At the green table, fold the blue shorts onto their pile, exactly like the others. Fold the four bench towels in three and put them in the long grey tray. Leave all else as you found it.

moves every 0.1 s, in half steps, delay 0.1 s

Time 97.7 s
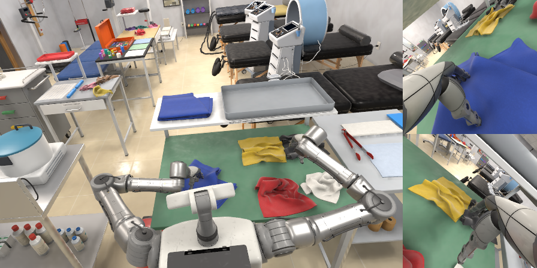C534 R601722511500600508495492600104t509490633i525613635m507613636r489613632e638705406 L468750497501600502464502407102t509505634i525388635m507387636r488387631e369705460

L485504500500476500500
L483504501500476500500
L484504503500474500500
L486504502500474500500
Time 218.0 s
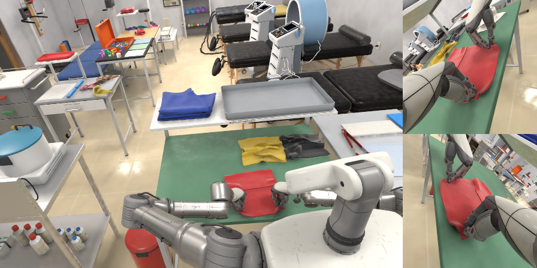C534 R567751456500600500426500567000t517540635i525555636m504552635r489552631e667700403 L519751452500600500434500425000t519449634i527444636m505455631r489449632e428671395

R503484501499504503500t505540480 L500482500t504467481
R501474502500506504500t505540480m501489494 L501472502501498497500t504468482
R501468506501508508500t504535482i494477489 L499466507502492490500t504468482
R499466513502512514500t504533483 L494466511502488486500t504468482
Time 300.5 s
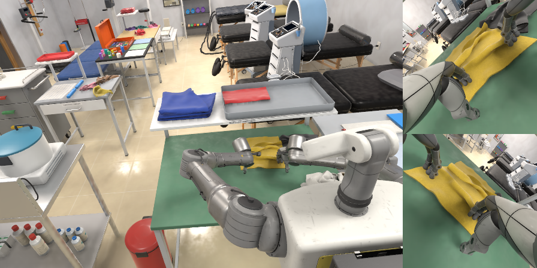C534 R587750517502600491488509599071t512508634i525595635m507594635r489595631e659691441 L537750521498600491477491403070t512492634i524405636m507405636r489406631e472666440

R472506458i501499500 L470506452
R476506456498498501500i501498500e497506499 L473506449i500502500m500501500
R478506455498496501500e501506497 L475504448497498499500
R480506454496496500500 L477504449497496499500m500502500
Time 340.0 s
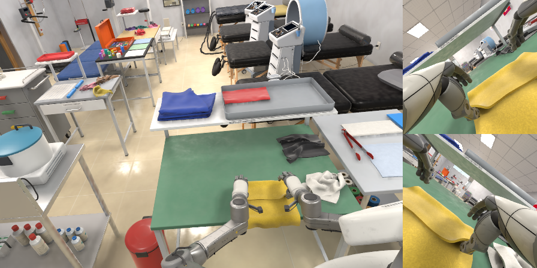C534 R577743473492583555488444582069t512508634i525593636m506594635r489594632e660710379 L528743474508583555488556418069t512492634i525407635m507407635r489406631e460707361

R501492467504498500500 L498492466504502500500e483502481
R498490451507498501500 L497490449506504499500e477506469
R496492438507496501500 L496492438508504499500e474512457
R499494435507496501500 L497494435508504499500
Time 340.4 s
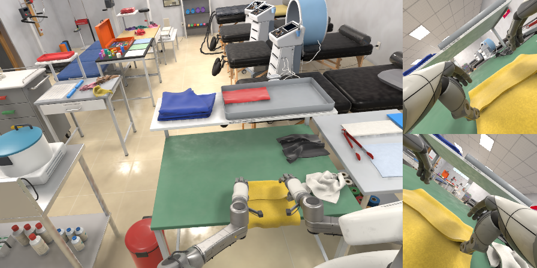C534 R576741465491581558487441580069t512508634i525593636m506594635r489594632e663712374 L527741466509581558487559420069t512492634i525407635m507407635r489406631e455708354

R500500432509496500500e520518467 L499500435508504499500
R502506427512496501500e522520462 L501506428510504498500
R503510424512496503500e523524454 L501510423514506496500
R503516424512494503500e523524453 L502516425514506498500
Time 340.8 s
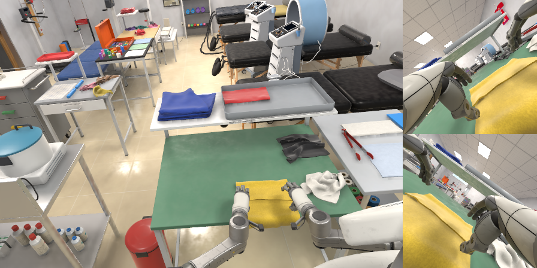C534 R576742451488576563486436575069t512508634i525593636m506594635r488594632e668717366 L527741451512577563486564425069t512492634i525407635m507407635r489406631e451713340

R503520433512494503500e518522457 L501520434514506498500
R502524455512496503500e512516468 L502522455512504497500
R503526477512496501500 L503526477512504497500
R502528490509498500500 L500528491510502498500
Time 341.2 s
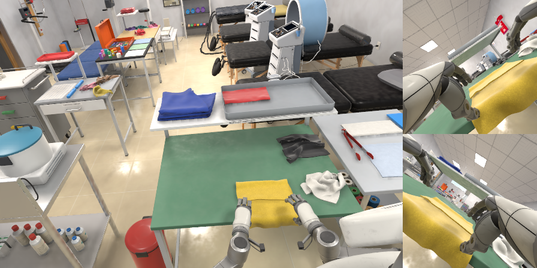C534 R577745439484570570485428568069t512508634i525593636m506594635r488594632e671720359 L527745440516570570485572432069t512492634i525407635m507407635r489406631e452719328

R501530497507500501500 L500530496
R499530498505500502500 L501532497505500498500
R501532497505500502500 L501532497506502499500
R501528497505500502500 L501528497504502500500
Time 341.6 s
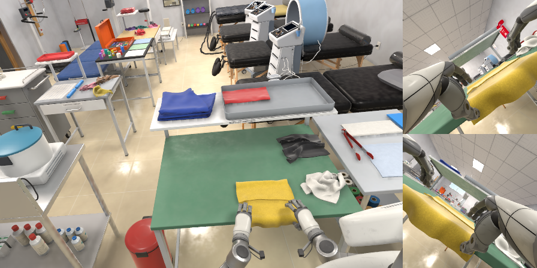C534 R577752439484566573485425564069t512508634i525593636m506594635r488594632e670723356 L527752439517566573485575436069t512492634i525407635m507407635r489406631e455722325

R501520497 L502518499504500498500
L502508499
hold
hold
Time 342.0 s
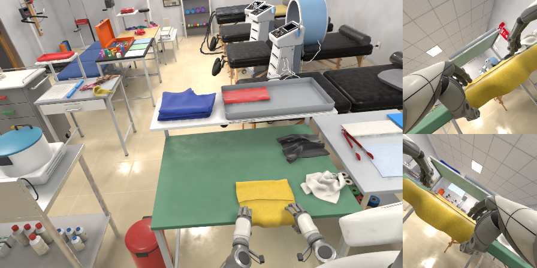C534 R577756439483565574486424563069t512508634i525593636m506594635r488594632e669724355 L527755439517564575486577437069t512492634i525407635m507407635r489406631e456723326

hold
hold
R500498500
R501498502
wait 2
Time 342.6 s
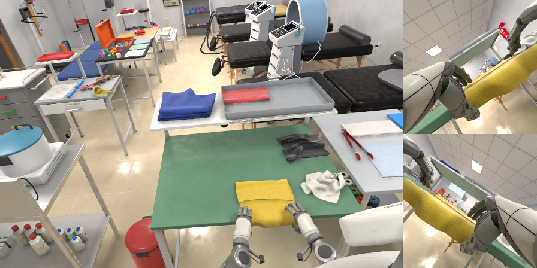C534 R577755439483565574486424563069t512508634i525593636m506594635r488594632e669724356 L527755439517564575486577437069t512492634i525407635m507407635r489406631e456723326

hold
R500502496505500502500 L500502496504500500500
R499508494510498502500 L502506495508500499500
R499512494514498502500 L506512493514502496500
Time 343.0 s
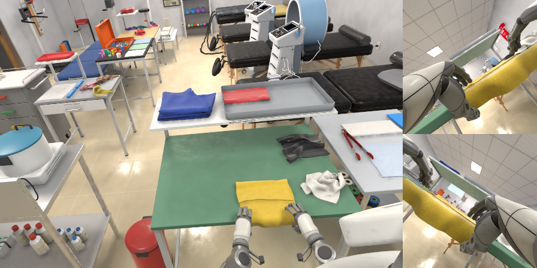C534 R576756439482562576486422560069t512508634i525593636m506594635r489594632e668724355 L527756439517562576486578440069t512492634i525407635m507407635r489406631e456723326

R499514494517498503500 L508514492518502496500
R499514494518498505500 L506514493520502496500
R500512496520498504500 L505512496518502496500
R500508500515498504500 L503506501514502496500
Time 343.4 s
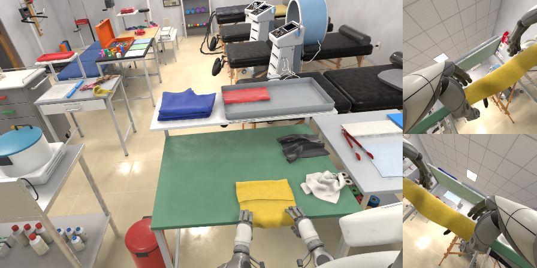C534 R576759438480551584488414549069t512508634i525593636m506594635r488594632e666725355 L528759438520550584488586451069t512492634i525407635m507407635r489406631e457723329

R500504504508498503500 L502502504508502499500
R499502512503500501500 L500502511
R500500520 L500500520
R500500529 L500500529500500500500
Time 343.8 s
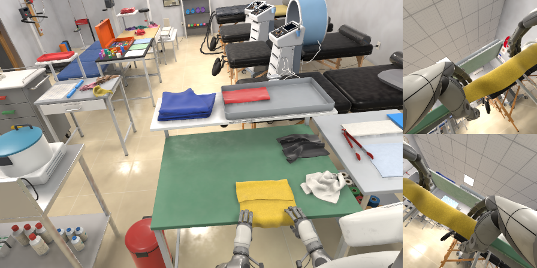C534 R576760441479547586489412546069t512508634i525593636m506594635r488594632e664725357 L529759441521547586488588454069t512492634i525407635m507407635r489406631e458722332

R499498533e488488527 L499498533
R500498530 L500500529
R501498522 L501498522
L500498509
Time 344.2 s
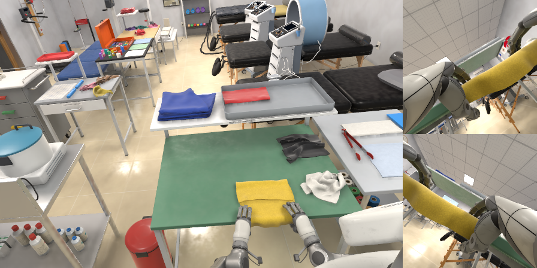C534 R576760447479547586489412546069t512508634i525593636m506594635r488594632e662723361 L528760447522547586488588455069t512492634i525407635m507407635r489406631e460722337

R501498502 L501496502
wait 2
R501498497
Rt500499500m500499500 Li500501500m500501500r500501500
R500496491t500503500i500496500m500496500r500496500 L500496491t501496500i500505500m500504500r500504500
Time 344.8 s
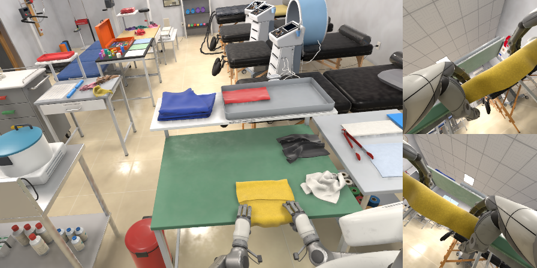C534 R576760448479547585489412546069t512508634i525593636m506594635r488594632e662723361 L528759448521547586488588454069t512492634i525407635m507407635r489406631e460722338

R502494484i500495500m500495500r500495500 L499494483i500505500m500505500r500505500
R503492477t501504500i500495500m500495500r500495500 L499492478t501496500i500505500m500505500r500505500
R503490477t501503500i500495500m500495500r500495500 L501490478t501496500i500505500m500505500r500505500
R502490479t501504500i500495500m500495500r500495500 L501490478t501496500i500505500m500505500r500505500
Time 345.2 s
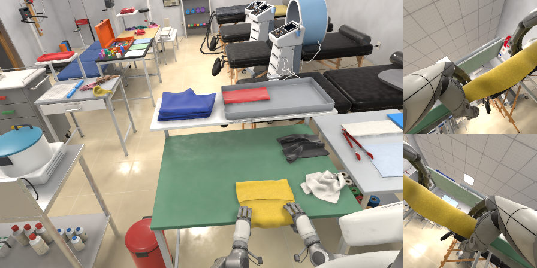C534 R576759444479548585489412546060t512512634i525588636m506588635r489589632e664724359 L528759444521547586488588454059t512488634i525413635m507412635r489411631e458722334

R503492481t501504500i500495500m500495500r500495500 L502490479t501496500i500505500m500505500r500505500
R503492483t501504500i500495500m500495500r500495500 L501492482t501496500i500505500m500505500r500505500
R502492484t501504500i500495500m500495500r500495500 L501492487t501496500i500505500m500505500r500505500
R501490487t501504500i500495500m500495500r500495500 L501490487t501496500i500504500m500505500r500505500
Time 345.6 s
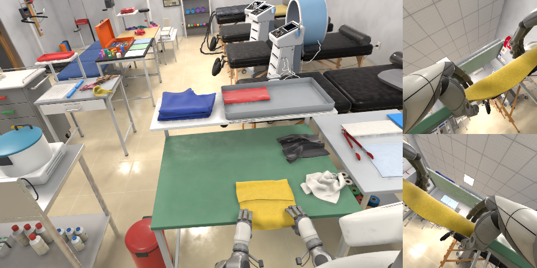C534 R576757441479548585489412546049t513516634i525581636m506581635r489582632e666724357 L528757441521547586488588454047t513483634i524419635m507419635r489418631e457722331

R501490487t501504500i500494500m500495500r500494500 L501490487t501496500i500504500m500505500r500505500
R501492488t501505500i500494500m500495500r500494500 L499492487t501496500i500504500m500505500r500505500
R502492490t501505500i500494500m500495500r500494500 L500492491t501496500i500504500m500505500r500505500
R504492494t501505500i500494500m500495500r500494500 L501492493t501496500i500504500m500505500r500505500
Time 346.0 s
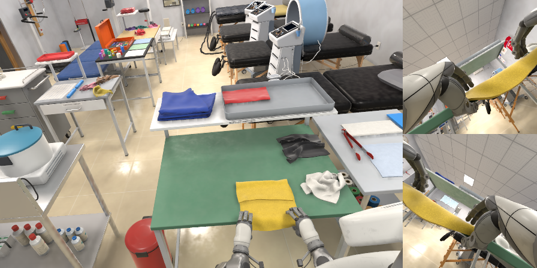C534 R576756438479547585489412546037t514522634i525574636m506575635r489574632e667724356 L528755438521547586488588454036t514478634i524425635m507425635r489425631e456722329

R502494495t501505500i500494500m500495500r500494500 L500494496t501496500i500504500m500505500r500505500
R500494496t501505500i500494500m500495500r500494500 L500494496t501496500i500504500m500505500r500505500
R500492496t501505500i500494500m500495500r500494500 L500492496t501496500i500504500m500505500r500505500
R503492497t501505500i500494500m500495500r500494500 L500492496t501496500i500504500m500505500r500505500
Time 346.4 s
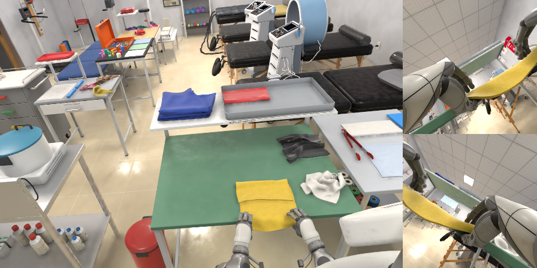C534 R576755438479547585489412546023t515528634i525566636m506568636r489567632e667724356 L528754438521547586488588454026t515473634i524430635m507432636r489431631e455721329

R503494497t501505500i500494500m500494500r500494500 L500494496t501496500i500504500m500505500r500505500
Rt501505500i500494500m500494500r500494500 Lt501496500i500505500m500506500r500505500
R501496497t501505500i500493499m500494499r500494500 L501496497t501496500i500505500m500506500r500505500
R500496496t501505500i500492499m500494500r500494500 L500496496t501496500i500505500m500506499r500505500
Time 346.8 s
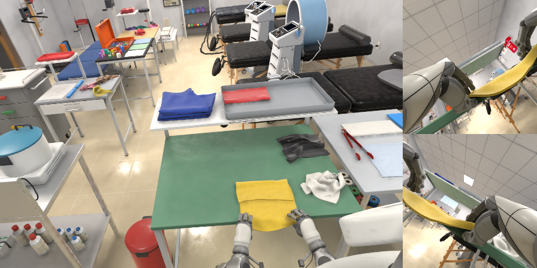C534 R577754437479547586489412546011t516534634i525560636m506561636r489559632e668724355 L528754437521547586488588454015t516468634i524436635m507439636r489438632e455721328

R502498495t501505500i499492499m500495500r500494499 L500496496t501496500i500505500m500506499r500506500
Rt501505500i499492498m500495500r500495499 L498496496t501496501i500505500m500506500r500506500
R500500496t501505500i499496499m500493499 Lt501496501i500505500m500506500r500506500
Rt501506500 L501498497t501495500i500505500m500506499r500505500
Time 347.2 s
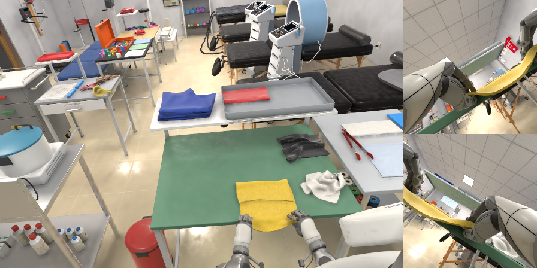C534 R577753437479547586489412546003t516538635i526557637m507557637r489554632e668724355 L528753437521547586488588454005t516463635i525442636m507444637r489445632e454721328

Rt501506498i498494498m500496498 L501500497t501493499i500506499m499503498
Rt502521492i496486494m499492495 Lt501492499i500505499m499503498r500502499
Rt504534485i494479490m499488493 Lt501494499i500504499
R502500499t505539481i493476488m499485492 Lt501487496i498507498m500508497
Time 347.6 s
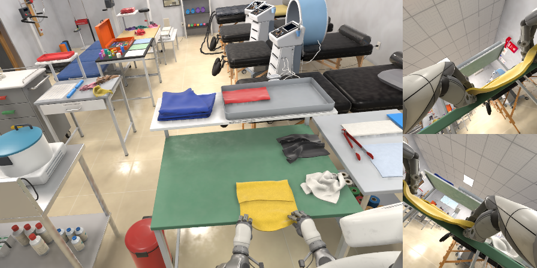C534 R577753436479547586489412546000t517539635i526555636m507557637r489554632e668724355 L528753436521547586488588455001t516461635i525445636m507443637r489447632e454721328

Rt505538481 Lt503473489i496514494m499512495
Rt505538481 Lt505461481i494521490m498516492
Rt505537482 Lt505461481
Rt505537482 Lt505462481
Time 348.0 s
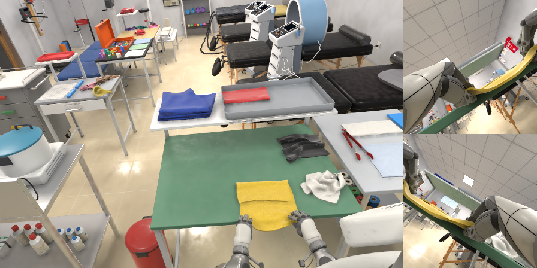C534 R577753436479547586489412546000t517540634i526554636m509557637r489553632e668724355 L528753436521547586488588455000t517459635i525446636m510445637r489447632e454721328

Rt505537482 Lt505462480i494521489
R499502498t505537482 L501500497t505462481
R500498491t505537482 L501498488497500499500t505462481
R500496480497498499500t505537482 L503496477496500500500t505462481
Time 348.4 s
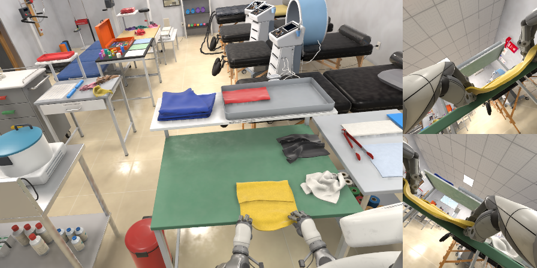C534 R577753436479547586489412546000t517540634i526554636m509557637r489553632e669724355 L528752436521547585488588454000t517459635i525446636m510445637r489447632e454721327

R501490469493498499500t505537482 L502490466494498501500t505462481
R504486459490498498500t505537482 L503486457492498501500t505462481
R504486455492498497500t505537482e521498484 L503484453492498501500t505462481
R502484455492498497500t505537482 L505484452492498501500t505462481
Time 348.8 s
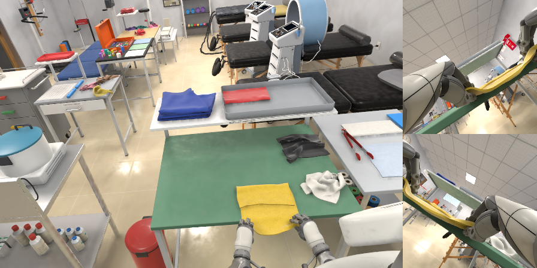C534 R577751428478553582487415551000t517540634i526554636m509557637r489552631e673724351 L528751427520553583488585449000t517459635i525446636m510445637r489448631e452722319

R501486458490498498500t505537482 L503486453490498502500t505462481
R502486455490498498500t505537482 L502486451490498502500t505462481
R501486449490498498500t505537482 L502486446490496502500t505462481
R501486447488500497500t505537482 L503486442488496503500t505462481
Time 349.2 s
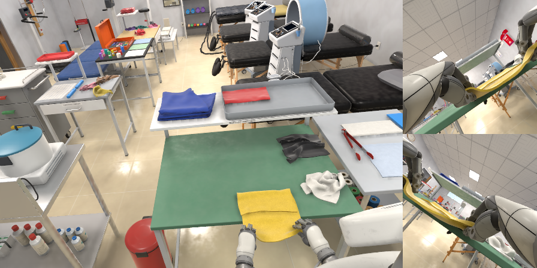C534 R578748418478559578484419557000t517540634i526554636m510557637r489552631e676725346 L528748417518559579488581442000t517459635i525446636m510445637r489448631e451722308

R501486449488500497500t505537482e510502478 L503486444488496503500t505462481
R499486454489500496500t505537482e509500485 L502484451488496503500t505462481
R500484470488500497500t505538482i493478489 L502484464488496503500t505462481
R499480483485500496500t505538481 L500480480486496504500t505462481
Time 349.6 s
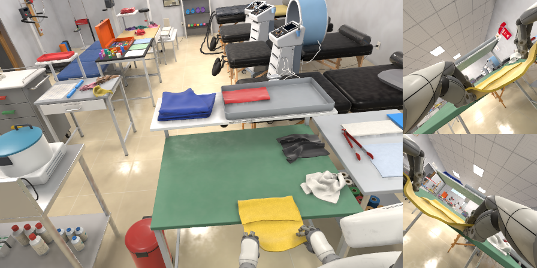C534 R577746409480567572482425564000t517540634i526554636m510557637r489552631e678725342 L528745407514567573488574434000t517459635i525446636m510445637r489448631e451722299

R499472498482500495500t505537481 L502472499484496503500t505462481
R499466512482502495500t505538481 L501466513482498504500t505462481
R499460522480502496500t505538481 L502460523480498504500t505463481
R499458527480502494500t505538481 L501460528477498503500t505463481
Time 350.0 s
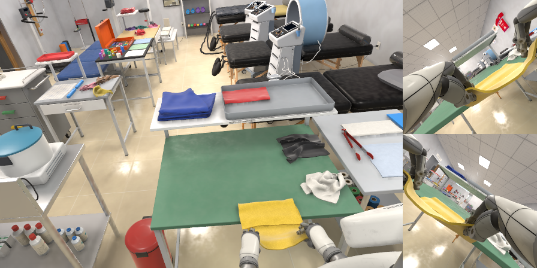C534 R577740411483577562480436574000t517540635i526553636m510557637r489552631e677724345 L528739409511576564487565425000t517459635i525446636m510445637r489449631e450721305

R499462527480504494500t505538481e484488547 L501464528477498503500t505463481
R499468527480504494500t505538481 L499466527478498505500t505463481
R499472527480502494500t505538481 L500472529478498505500t505463481
R500474529478502495500t505538481 L502474530477498503500t505463481e493474582
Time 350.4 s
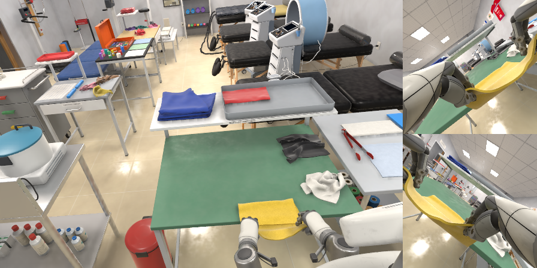C534 R577733417488586550479449583000t517540635i526553636m510557637r489552631e673722354 L528733414508586550486551415000t517458634i525446636m510445637r489449631e447717320

R500476529478504495500t505538481 L502476530479498503500t505463481e495472581
R499478531480504496500t505538481 L501478532480498504500t505463481e499472577
R499480533480504496500t505538481 L500480535478498505500t505463481
R501482532480504496500t505538481 L502482534477498503500t505463481
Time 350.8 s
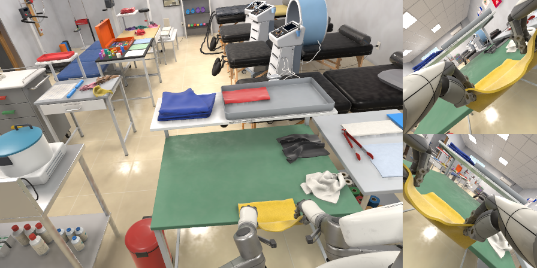C534 R577730423492593536480463591000t517540635i526553636m510557637r489552631e669718364 L528730421506593536486537408000t517458634i525446636m510445637r489449631e447711336

R501488526482502495500t505538481 L501486528484498503500t505463481
R500492520488502497500t505538481 L500490520488498503500t505463481
Rt505538481 L501494508t505463481
Rt505538481 L503496501t505463481
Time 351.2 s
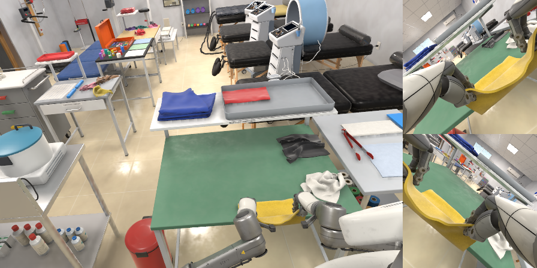C534 R577728427494596527480473594000t517540635i526553636m510557637r489552631e666715369 L528728426504596527487528405000t517458634i525446636m510445637r489449631e448708345

Rt505538481 L501498497t505463481
R502498499t505538481 Lt505463481
Rt505538481 Lt505463481
Rt505538481 Lt505463481
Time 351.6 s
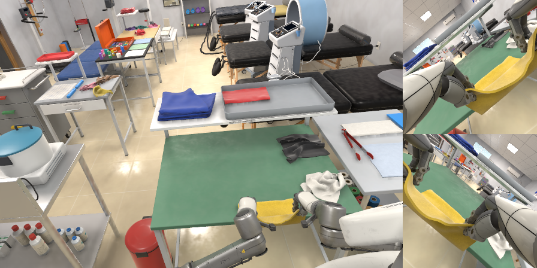C534 R577728427494596527480472594000t517540635i526553636m510557637r489552631e666715369 L528728426504596528487528405000t517458634i525446636m510445637r489449631e448708345

Rt505538481 Lt505463481
Rt505538481 L501500497t505463481
Rt505538481 Lt505463481
Rt505538481 Lt505463481
Rt505538481 Lt505463481
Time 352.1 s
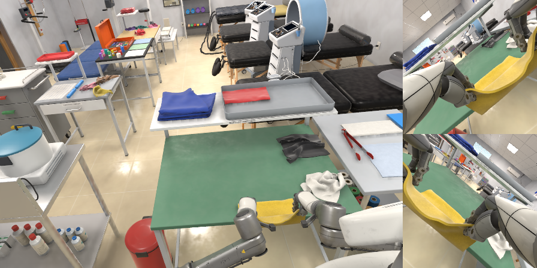C534 R577728427494596527480472594000t517540635i526553636m510557637r489552631e666715369 L528728426504596528487528405000t517458634i525446636m510445637r489449631e448708344

Rt505538481 Lt505463481
R501498502497500499500t505538481 L502498504497500499500t505463481
R500498509493500499500t505538481 L500498511494500501500t505463481
R499498518488502497500t505538481 L500500520487498501500t505463481
R501500526483504497500t505538481e486480533 L499500527481498502500t505463481
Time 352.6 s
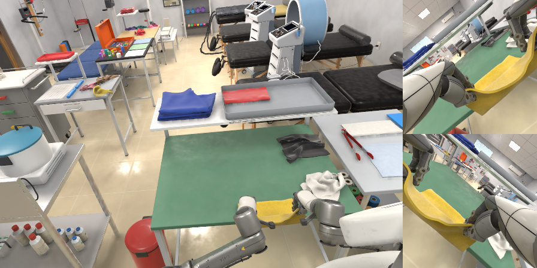C534 R577728429495597522481477595000t517540635i526553635m510557637r489552631e665714371 L528729428503597523487523404000t517458634i525446636m510445637r489449631e449707348

R500502530480504496500t505538481 L499500531479498503500t505463481
R500502530479504496500t505538481 L499500531479498503500t505463481
R500504529479504496500t505538481 L500504529479498503500t505463482
R501506528479504496500t505538481 L499506527479496503500t505463482
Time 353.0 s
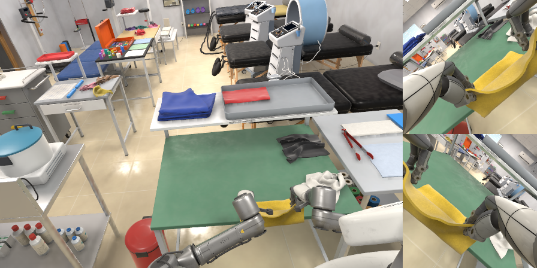C534 R577730436499600507483493598000t517540635i526553635m510557637r489552631e661710378 L528730434501600507488507401000t517458634i525446636m510444637r489449631e452702357

R501506526479502496500t505538481 L499506527479496503500t505463481
R500508524480502496500t505538481 L499506527479498503500t505463481
R500508524481504497500t505538481 L500508524479498503500t505463481e518476540
R502512523479504498500t505538481 L502510523479496503500t505463481
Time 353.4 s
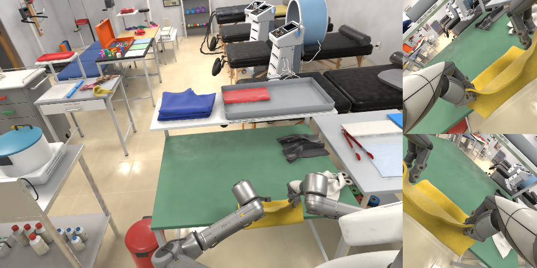C534 R577732441501600492485509599000t517541634i526553635m510557637r489552631e657707383 L527732439500600491491491401000t517458634i525446636m510444637r489449631e455698365

R501514522479504498500t505538481 L501514522479496503500t505463481
R502516519479504498500t505538481 L501516522479498503500t505463481
R502518519481504497500t505538481 L500520520480498500500t505463481
R502522519479504496500t505538481 L500522520480498500500t505463481
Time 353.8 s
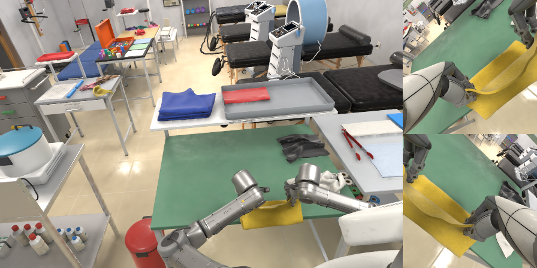C534 R577736445502597476488524596000t517541634i526553636m510557637r489552631e652704387 L527736444499597476493476403000t517458634i525446636m510444637r489449631e460695372

R499526518479502496500t505538481 L499524518479496503500t505463481
R501528517479502498500t505538481 L501526517479498503500t505463481
R501524513484504498500t505538481 L502524514483498501500t505463481
R501518508488504499500t505538481 L501518508487498501500t505463481
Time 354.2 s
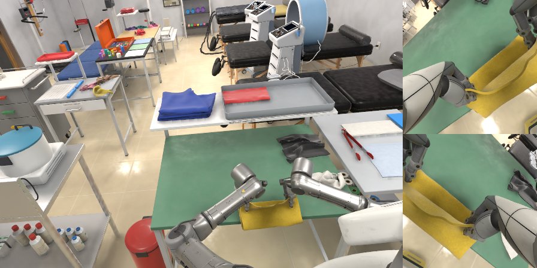C534 R577742448504592461491539592000t517541634i526553636m510557637r489552631e646702390 L527742447498592461495461408000t517458634i525446636m510444637r489449631e466694377

R502512504493502499500t505538481 L500510504492498501500t505463481
Rt505538481 Lt505463481
Rt505538481 L501500497t505463481
Rt505538481 Lt505463481
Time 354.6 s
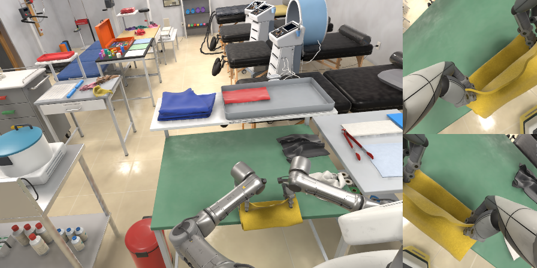C534 R577744449504591458492542590000t517541634i526553636m510557637r489552631e645702390 L527743448498591458496458410000t517458634i525446635m510444637r489449631e468694379

Rt505538481 Lt505463481
Rt505538481 Lt505463481
R500498500t504531486i495484493m496489494r500504501 L500498500t503470486i496516493m496510494r500496501
Rt500509495i499503499m497503497r500512501 Lt500492495i499497499m498496498r500488501
R501498502t498487499i501518501m499516498r500523501 L501496502t497514500i502483501m499483499r500478500
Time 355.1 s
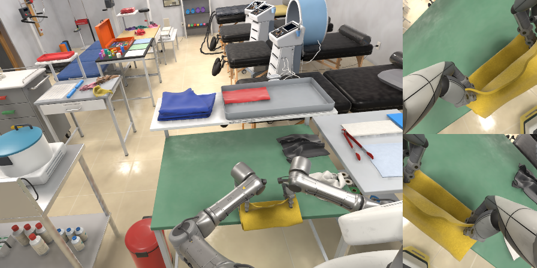C534 R577744449504591458492542590000t517541634i522555636m508557637r489554632e645702390 L527744448498591458496458409000t517458634i520444636m507445637r489446632e468694379

R502498504502500499500t497481500i502523499m499520499r500518500 L500496504503500501500t497519500i504478500m500481500r500475501
R500496504t497479501i501521499m499518500r500508499 L501498506t497521501i502480499m499486499r500486499
R500496504503500501500t498491500i500510499m499508500r500507499 L502498504504500500500t498509500i501491499m499491499r500494499
R500498504t500498500i500502500 L502498504
